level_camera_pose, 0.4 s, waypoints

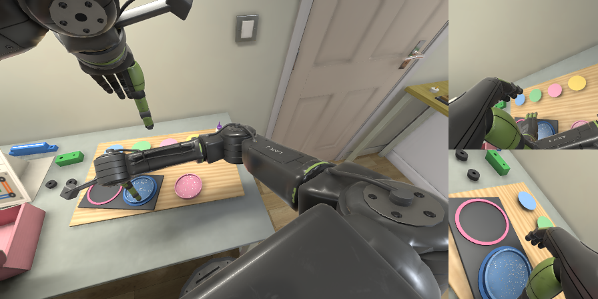R -304 520 284, 3 100 -2, -55 4 84, 96, tips 15 -18 120, 21 112 121, 4 113 122, -12 113 118, -28 110 98. L -167 213 290, 0 100 0, 50 0 -87, 96, tips 15 12 123, 21 -106 124, 4 -106 125, -13 -107 122, -28 -104 102. Base. Camera 590, 0 77 64, 100 0 0
R424630321503600498445504584096t500500500i500500500m500500500r500500500l500500500 L458553322500600500550500413096t500500500i500500500m500500500r500500500l500500500 B500500500

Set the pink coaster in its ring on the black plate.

R454630323502600499413502549096t500499500i500501500l500501500 L458553323500600500550500413096
